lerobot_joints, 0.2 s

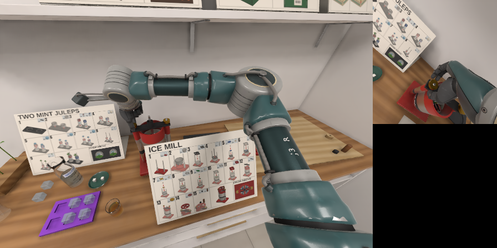R joints 110 17 -94 93 75 -77 70, 575 90 266, 0 -1 -100, 99 16 0, 35, tips 15 22 124, 24 71 126, 6 72 125, -10 40 61, -22 40 55. Torso joints 638. Base. Head -14 37. Camera 138 -23 573, 77 -20 -61, -25 -97 0
{"j1.pos": 110.1, "j2.pos": 16.7, "j3.pos": -94.1, "j4.pos": 92.6, "j5.pos": 74.6, "j6.pos": -77.0, "j7.pos": 69.7, "grip.pos": 36, "thumb_x.pos": 15.2, "thumb_y.pos": 22.2, "thumb_z.pos": 124.2, "index_x.pos": 23.7, "index_y.pos": 71.4, "index_z.pos": 125.6, "middle_x.pos": 6.2, "middle_y.pos": 72.1, "middle_z.pos": 125.4, "ring_x.pos": -10.0, "ring_y.pos": 40.2, "ring_z.pos": 60.6, "little_x.pos": -21.7, "little_y.pos": 39.7, "little_z.pos": 54.7, "t1.pos": 638.3, "forward.pos": 0.0, "left.pos": 0.0, "turn_left.pos": 0.0, "pan.pos": -14.3, "tilt.pos": 37.2}

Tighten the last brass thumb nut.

{"j1.pos": 105.7, "j2.pos": 22.4, "j3.pos": -89.6, "j4.pos": 91.7, "j5.pos": 82.9, "j6.pos": -65.3, "j7.pos": 37.6, "grip.pos": 36, "thumb_x.pos": 15.6, "thumb_y.pos": 22.1, "thumb_z.pos": 124.2, "index_x.pos": 23.6, "index_y.pos": 71.5, "index_z.pos": 125.6, "middle_x.pos": 6.2, "middle_y.pos": 71.2, "middle_z.pos": 125.7, "ring_x.pos": -10.0, "ring_y.pos": 40.2, "ring_z.pos": 62.6, "little_x.pos": -21.7, "little_y.pos": 39.7, "little_z.pos": 56.7, "t1.pos": 637.6, "forward.pos": 0.1, "left.pos": 0.0, "turn_left.pos": 0.0, "pan.pos": -14.3, "tilt.pos": 37.2}
